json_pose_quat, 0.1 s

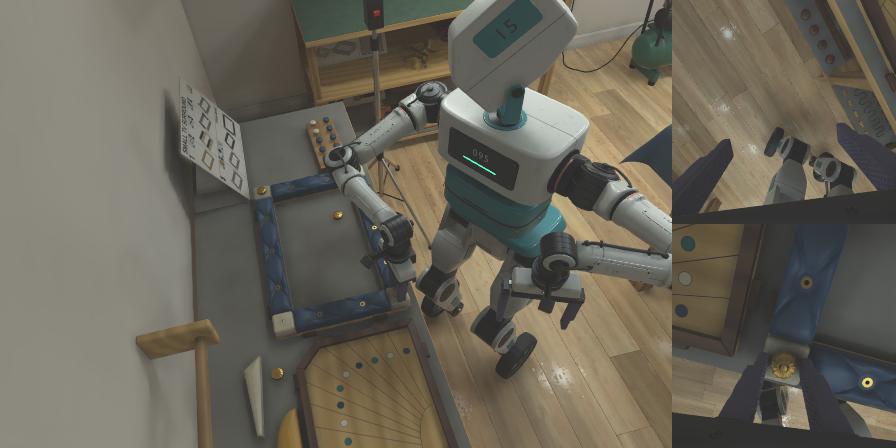R 433 -10 63, 0 0 -100, -38 -92 0, 40. L 327 309 177, 0 0 -100, 60 -80 0, 128. Base. Camera 963 508 1242, -37 -53 -76, -74 66 -10
{"right": {"position": [0.433, -0.010, 0.063], "rotation": [0.001, -0.981, 0.196, -0.001], "gripper": 0.040}, "left": {"position": [0.327, 0.309, 0.177], "rotation": [0.000, -0.949, -0.315, 0.001], "gripper": 0.128}, "base": [0.000, 0.000, 0.000]}

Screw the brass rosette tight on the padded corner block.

{"right": {"rotation": [0.002, -0.999, -0.039, 0.000]}}
